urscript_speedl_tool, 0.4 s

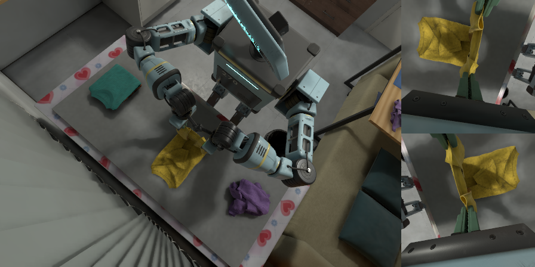R 64 885 306, 9 99 -6, -62 1 -78, 4. L 170 883 224, -10 99 8, 63 0 78, 4. Base. Camera 1086, 15 95 29, 99 -16 0

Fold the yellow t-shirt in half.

speedl(in_tool([-0.007, 0.148, 0.037, 0.00, 0.00, 0.00]), a=5) # right
rq_move(255) # right
speedl(in_tool([-0.002, -0.149, 0.039, 0.01, -0.01, 0.00]), a=5) # left
rq_move(255) # left
set_base([0.000, 0.000, 0.000])
